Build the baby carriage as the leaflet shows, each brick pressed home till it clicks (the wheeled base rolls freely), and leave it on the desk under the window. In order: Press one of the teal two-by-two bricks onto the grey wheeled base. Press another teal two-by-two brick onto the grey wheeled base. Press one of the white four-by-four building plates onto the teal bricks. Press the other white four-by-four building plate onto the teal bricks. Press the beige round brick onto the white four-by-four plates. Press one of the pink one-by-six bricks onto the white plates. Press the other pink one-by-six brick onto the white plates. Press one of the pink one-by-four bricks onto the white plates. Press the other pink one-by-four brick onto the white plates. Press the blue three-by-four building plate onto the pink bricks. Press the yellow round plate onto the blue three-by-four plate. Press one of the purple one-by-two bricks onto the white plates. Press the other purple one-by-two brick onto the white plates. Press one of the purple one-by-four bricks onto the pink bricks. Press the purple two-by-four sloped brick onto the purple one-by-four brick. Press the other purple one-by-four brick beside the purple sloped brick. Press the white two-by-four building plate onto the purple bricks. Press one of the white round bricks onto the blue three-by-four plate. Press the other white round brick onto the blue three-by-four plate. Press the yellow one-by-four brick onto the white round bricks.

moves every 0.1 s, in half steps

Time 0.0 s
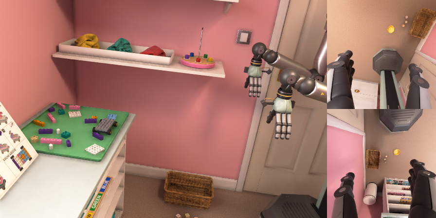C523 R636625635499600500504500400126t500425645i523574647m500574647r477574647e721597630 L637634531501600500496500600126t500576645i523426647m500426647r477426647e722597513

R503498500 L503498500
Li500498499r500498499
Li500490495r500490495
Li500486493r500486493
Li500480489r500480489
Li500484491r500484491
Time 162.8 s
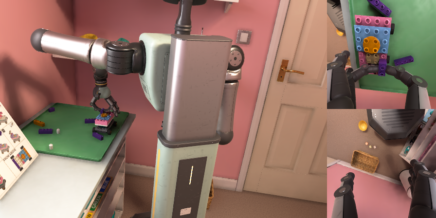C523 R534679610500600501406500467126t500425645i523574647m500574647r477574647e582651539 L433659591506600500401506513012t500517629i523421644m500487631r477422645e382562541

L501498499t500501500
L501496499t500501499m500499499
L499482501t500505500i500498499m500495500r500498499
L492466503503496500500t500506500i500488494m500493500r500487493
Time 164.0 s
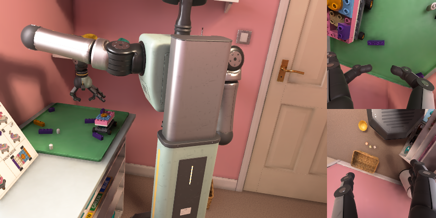C523 R533679610500600501406500467126t500425645i523574647m500574647r477574647e582652539 L404650603503599512403506478039t500529630i523399631m500472631r477399630e379557528

L421498531509468502500t500501499i500498498r500499499
L422498533509470505500i500498498
L420498533507470507500i500496496
L422498533509470505500
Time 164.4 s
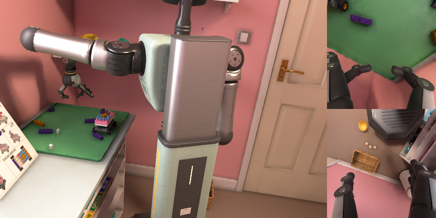C523 R533679610500600501406500467126t500425645i523574647m500574647r477574647e582652539 L386650611497598518410505456041t500530629i523400631m500471631r477398629e379558528

L422500533509470505500i500496497
L421506531506470505500i500498498e506498524
L422526533507470507500i500498498
L425548532507470507500
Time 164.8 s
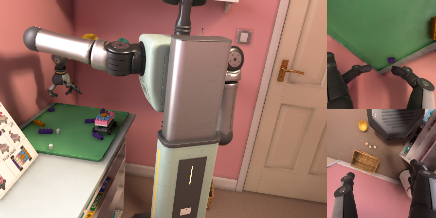C523 R534679610500600501406500467126t500425645i523574647m500574647r477574647e582652539 L368653618490597521422505437041t500530629i523398630m500471631r477398629e380559533

L429570528506472505500
L436576526505476507500
L453562520505480507500
L470542513504486504500
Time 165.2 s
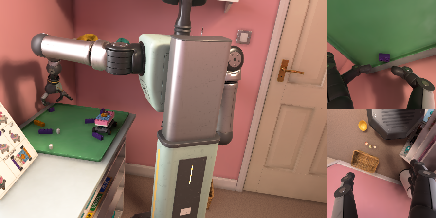C523 R533679610500600501406500467126t500425645i523574647m500574647r477574647e582652539 L354668624482596522435505424041t500530629i523397629m500471631r477398629e383567542

L485518505503494503500
hold
hold
hold
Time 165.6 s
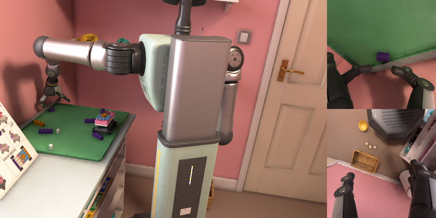C523 R534679610500600501406500467126t500425645i523574647m500574647r477574647e582652539 L352671625480595522437505422041t500530629i523397629m500471631r477398629e383569544

Re501486499 L504508498
L505518497
L504524498500500500500
L503526497t500498501m500502500
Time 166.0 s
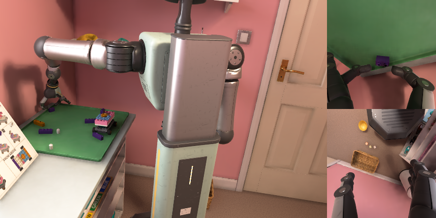C523 R534679610500600501406500467126t500425645i523574647m500574647r477574647e582650539 L352675625480596522437505422041t500530629i523397629m500471631r477398629e384570545

L503516500t500494501m500505500
L503510500t500491500m500509500
L501502499t500489500m500511500
Lt500499499i500501501m500503499r500500501
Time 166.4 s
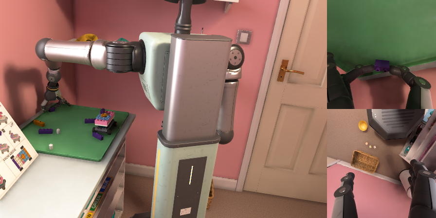C523 R534679610500600501406500467126t500425645i523574647m500574647r477574647e582650539 L352678625480595522437505422028t500524629i523397629m500478631r477398629e384572546

L501500499t500496497i500504504m500510495r500503503
Lt500490494i500506505m500519488r500506505
Lt500486492i500506505m500523485r500506505
L504496498i500506505m500521488r500506505
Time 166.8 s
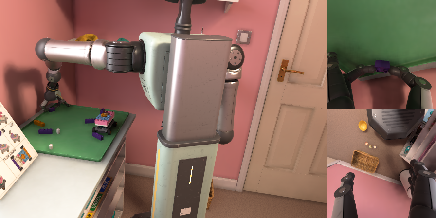C523 R533679610500600501406500467126t500425645i523574647m500574647r477574647e582651539 L352678625480596522437505422026t500524628i523402633m500480629r477402633e385572546

L507482498t500484492i500506505m500523487r500506505
L512462495500498500500t500487494i500507505m500519491r500507505
L532436488500494500500t500491497i500507505m500513495r500507505
L551418482500492500500t500493497m500511496r500507504
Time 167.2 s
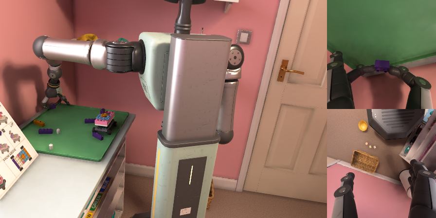C523 R533679610500600501406500467126t500425645i523574647m500574647r477574647e582651539 L355671624480596522439505421026t500523628i523410639m500480630r477409638e383568542

L565412475500490500500t500492497i500504503m500512495r500507504
L575416470500488500500t500491496i500502501m500515493e491460471
L583426470499486499500t500489495i500500499m500518491r500506503
L592438467499484499500t500487494i500499499m500520490
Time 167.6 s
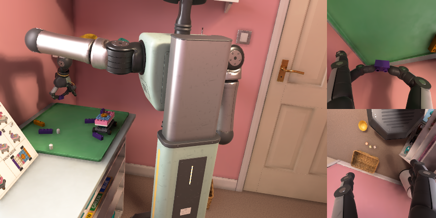C523 R534679610500600501406500467126t500425645i523574647m500574647r477574647e582651539 L370653618478595520446506416026t500523628i523415642m500480630r477416642e380560534

L599458465499482499500t500486493m500522488r500504502
L604478462497482500500t500484492m500524486r500504502
L610492461499482501500e509476526
L611498460500482500500e518458543
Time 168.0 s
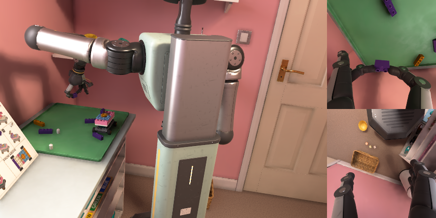C523 R533679610500600501406500467126t500425645i523574647m500574647r477574647e582651539 L392647610475595517457505410025t500523629i523416643m500480630r477421645e381556535

L610498461499482499500e524454554
L608500460499482499500e530458562
L608500460499482499500e538452569
L608498460499480499500e551450581
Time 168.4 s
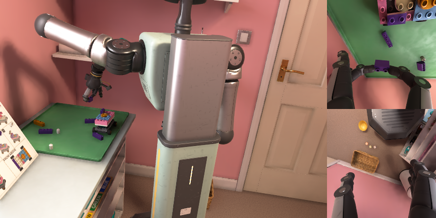C523 R534679610500600501406500467126t500425645i523574647m500574647r477574647e582651539 L416647601473595514469505405025t500523629i523416643m500480630r477422645e387546548

L608498460499480499500e563454586
L605502460500482500500e567470587
L593518465500484500500e574478585
L574534472499486499500e565500574
